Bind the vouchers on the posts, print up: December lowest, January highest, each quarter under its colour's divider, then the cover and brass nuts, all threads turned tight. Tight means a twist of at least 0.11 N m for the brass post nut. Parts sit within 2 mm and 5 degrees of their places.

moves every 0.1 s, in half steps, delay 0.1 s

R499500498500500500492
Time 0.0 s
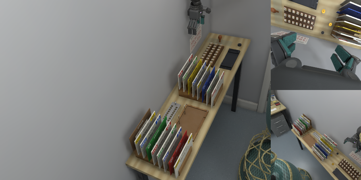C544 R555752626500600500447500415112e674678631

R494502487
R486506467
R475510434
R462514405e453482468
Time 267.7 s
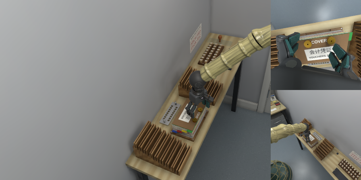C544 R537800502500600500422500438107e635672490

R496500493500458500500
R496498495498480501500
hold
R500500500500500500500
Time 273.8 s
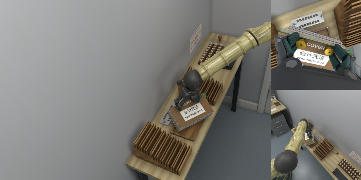C544 R523790509487596523589501546102e641696524

R500500492498448499500
R500504492498450499500
R500502494498458501500
R502500491498468499500
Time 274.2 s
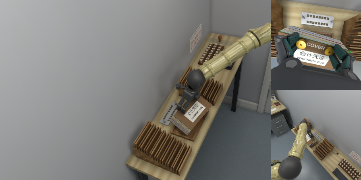C544 R522792508479596517564501577102e645702530

R503498495499478498500
R501494496499488498500
R501490496498494499500e500510506
hold
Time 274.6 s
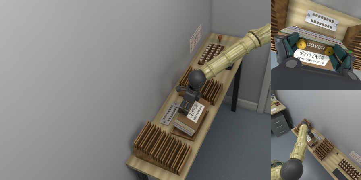C544 R522794507477596513552501586102e646705533

R504490499499500498500
hold
hold
hold
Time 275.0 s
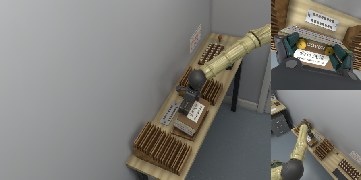C544 R523794507477596513551501586102e647706534

R501488496
hold
R503488495
R503488497
hold
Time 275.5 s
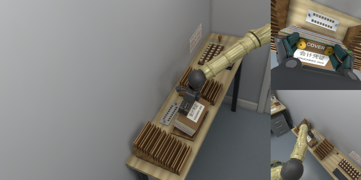C544 R522794507477597513551501586102e646705534

hold
hold
R504492501496500499500
R507496504492500502500
R507502504
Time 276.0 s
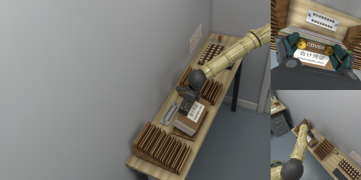C544 R523794507477597512551501586102e647706534

R504506501498500499500
R501504498
R501502498
R504496501
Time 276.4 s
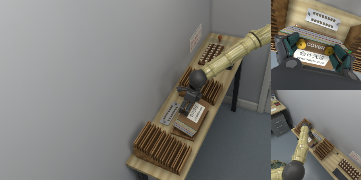C544 R523797508476597510551504586102e648708536

R504494501
R504494499501500496500
R501498496502500493500
R495502497501500487500
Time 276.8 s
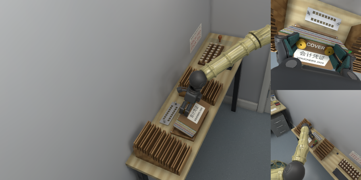C544 R523798508476597510552504586102e648708536

R491504498497500484500
R490506501495500483500
R491504505493500483500
R491504505491500484500e471526502
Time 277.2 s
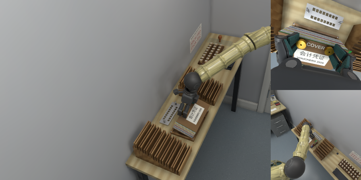C544 R521801508486599509552500585102e641709534

R493504504491500484500e471526502
R493506504489500484500e472520498
R493506504492500486500
R496504501493500492500
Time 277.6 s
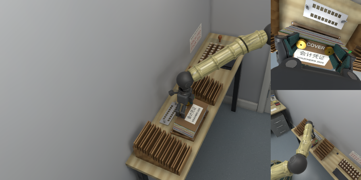C544 R519803510497600502552500586102e634714534

R496504501
R494504502499500498500
R492506502
R490508503
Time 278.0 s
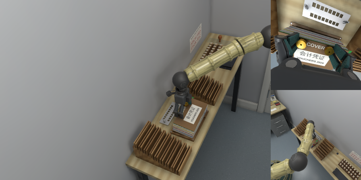C544 R517805511501600499552500586102e631717533

R490506501
R494510500501500504500
hold
hold
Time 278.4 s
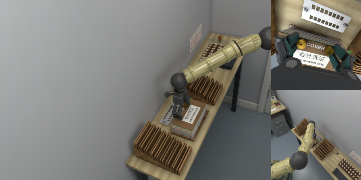C544 R515808511501600499551500586102e629718533

hold
R503498497
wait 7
R501498498500500500510
R499496498
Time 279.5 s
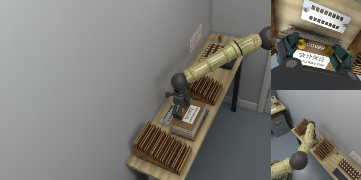C544 R515808512500600500552500586101e629718533

R499490498
R501480498
R501478498
R502472501
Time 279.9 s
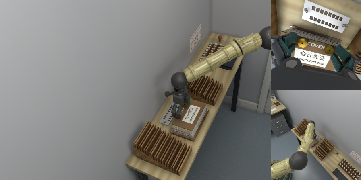C544 R515806511500600500552500586112e630717532

R509468516
R517470530500498500460e527498513
R521484538500498500460
R521496536500498500460
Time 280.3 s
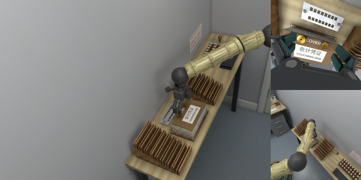C544 R517800515500600500551500586112e633715533

R512500519500500500460
R506500507500500500460
hold
R500498500
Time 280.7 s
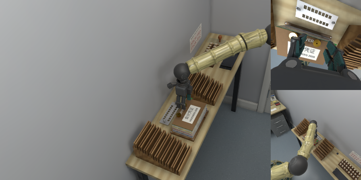C544 R520799520500600500551501586055e637716536

hold
hold
R499500498
hold
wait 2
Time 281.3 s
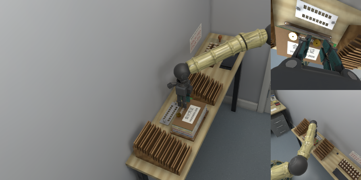C544 R520799520500600500550501586038e637716535

hold
R500500500
R498500501
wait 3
R504512501
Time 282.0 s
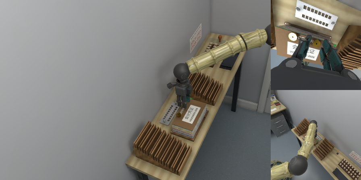C544 R520799520500600500550501586038e636716535

R507522502
R506524500
R502520499500500500475
hold
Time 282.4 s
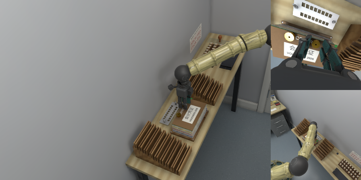C544 R521804520500600500550501586038e637717536

hold
hold
R501500498500506500500
R501500498500530500500e497496497
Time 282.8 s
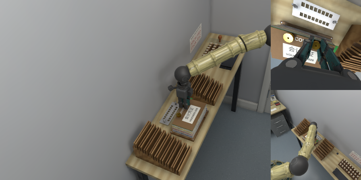C544 R521805520500600500551501586022e636717536

R502500499500556500500
R502500499500580500500
R502500499499596498500e492472479
R502500499499604498500
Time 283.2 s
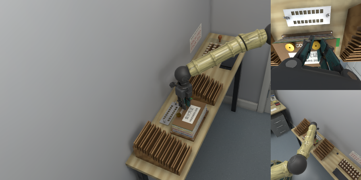C544 R521805520499600500584501554022e636714534

R502500499500606500500e493468475
R502500499500604500500
R502500499499604498500
R502500499499606498500e486462467
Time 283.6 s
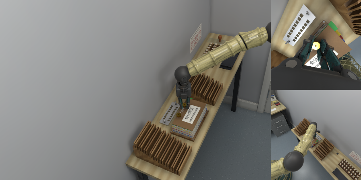C544 R521805520499600499598501479022e634707529

R502500499501606498500
R502500499499604498500e485464463
R502500499499604498500
R502500499499606498500e483464455
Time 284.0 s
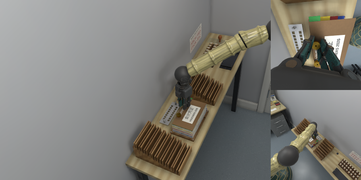C544 R520805520499600499554500416022e632699521

R502500499499606498500
R502500499499604498500e479466450
R502500499499604498500
R502500499501592498500
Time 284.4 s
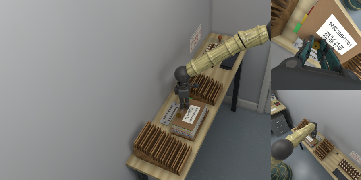C544 R520805520499600499479499402023e628692511

R502498499502574499500e482478459
R502498499500544500500
hold
hold
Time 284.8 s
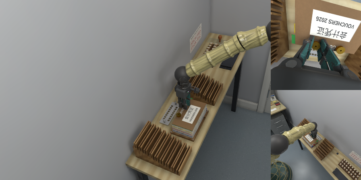C544 R520805520499600499440499420022e624687503

R502498499502520499500
R502498499500536500500
R502498499499528498500
hold
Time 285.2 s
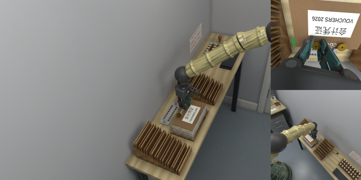C544 R520805520499600500428499430022e623686501

hold
R502498499500520500500
R502498499500536500500
R502498499502526499500
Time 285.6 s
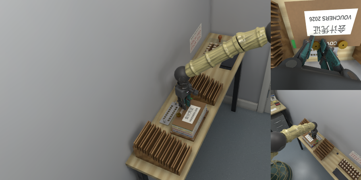C544 R520805520500600499421499439022e622685499

R502498499502510499500
hold
hold
R502498499500502500512
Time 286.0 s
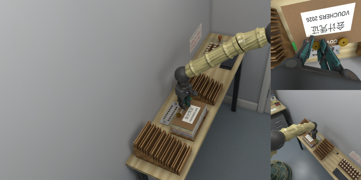C544 R520805520500600500417500445022e621684496

hold
hold
R500498500
R499488498500494500500
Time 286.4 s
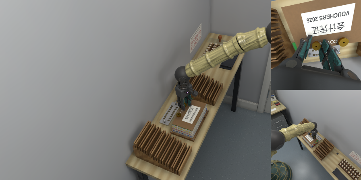C544 R521805520500600500416500445034e621684496

R499472498500484500500
R496468495500462500500
R492482486500430500500e517514537
R486496479499408498500e514526548
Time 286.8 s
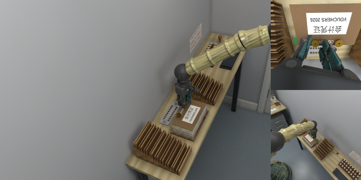C544 R520800519499600500430500428034e624683498

R483500476500402500500e507532546
R482500472500400500500e505532540
R480500466500400500500e500534537
R477498465500398500503e497534534
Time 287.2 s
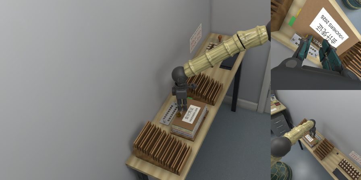C544 R516799514500600500497500400034e626690507

R477500465500398500500e494536531
R480500466500404500500
R480500468500412500500
R484500473500430500500
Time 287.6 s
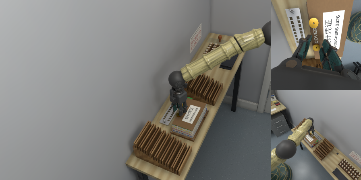C544 R512799506500600500566500425037e624697514

R489498482500452500500
R493498490499474502500
R498500494498490501500
R501500498500498500500
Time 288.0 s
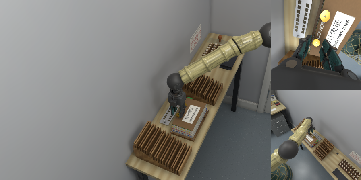C544 R510799503500600500586500449037e623700516

hold
hold
R500510500
R500520500e498512509
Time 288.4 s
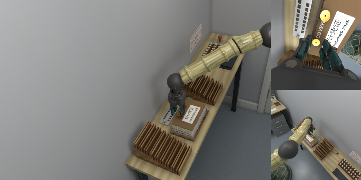C544 R510800503500600500586500449037e623700516

R500522500
R500518500500500500476
R502512499
hold
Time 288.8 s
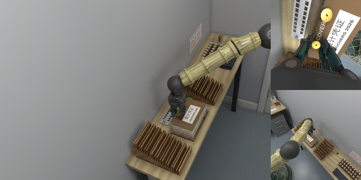C544 R510804503500600500586500449024e622703517

hold
R499500498500506500500
R499500498500528500500
R499500498500556500500
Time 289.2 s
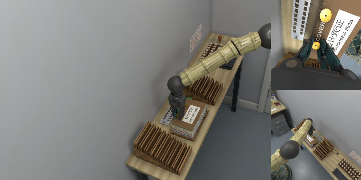C544 R510804503500600500584500445022e622703517

R500502500500580500500e493474469
R500502500500596500500
R500502500498604501500
R500502500500604500500e486466452
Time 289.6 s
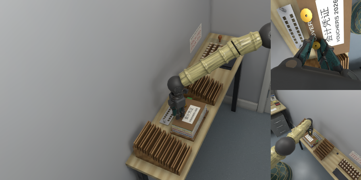C544 R510804503499600500535500406022e620697510

R500502500500604500500
R500502500500604500500
R500502500500604500500e479472442
R500502500499604498500
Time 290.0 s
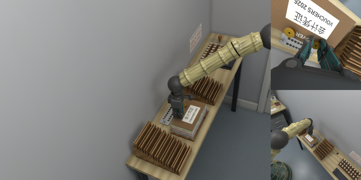C544 R510804503499600500458499409022e617689498

R500502500499604498500
R500502500500604500500e477478436
R500502500500604500500
R500502500500604500500
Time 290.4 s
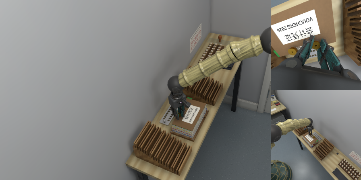C544 R510804503499600499406499466022e612684485

R500502500500604500500
R501502502500600500500e474494432
R501502502501588498500
R501500502501570498500
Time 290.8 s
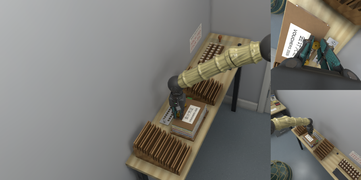C544 R510804503499600499408499540022e607682470

R501500502502540499500e489500476
R501500502500514500500
hold
hold
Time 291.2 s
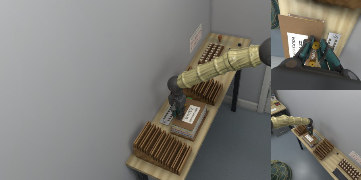C544 R510804503499600499421500562022e604682464

R502500499500520500500
R500500500500534500500
R500500500502526499500
hold
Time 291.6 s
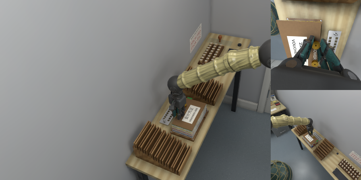C544 R510804503499600500431500572022e603682461

hold
hold
hold
R502500499500502500512
hold
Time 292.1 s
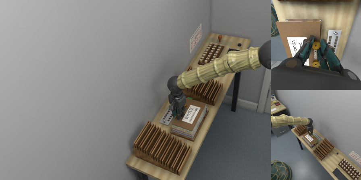C544 R510804503499600500432500574022e603682460

R500500500
R499500498500500500500
R501486498
R503458497
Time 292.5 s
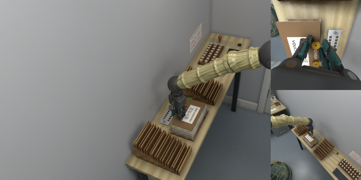C544 R510804503500600500433500574034e603682460

R511426495
R519406488
R530400481
R538404474e561448472
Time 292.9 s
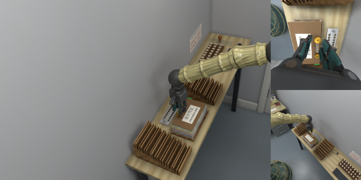C544 R512790502499600500433500574034e609675456

R539422476500500500540
R529446483499500498540
R516472489499500498540
R505490494499500498523
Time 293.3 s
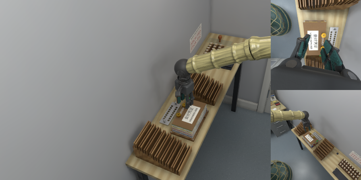C544 R520773497499600500433499574057e620666451

hold
hold
hold
hold
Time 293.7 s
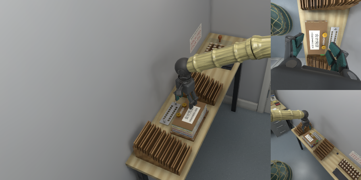C544 R521772496500600500433500574080e621665450

hold
hold
hold
hold
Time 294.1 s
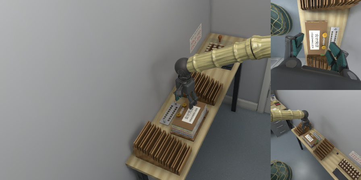C544 R521772496500600500433500574080e621665450

hold
hold
hold
hold
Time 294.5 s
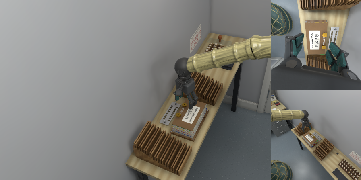C544 R521772496500600500433500574080e621665450

done
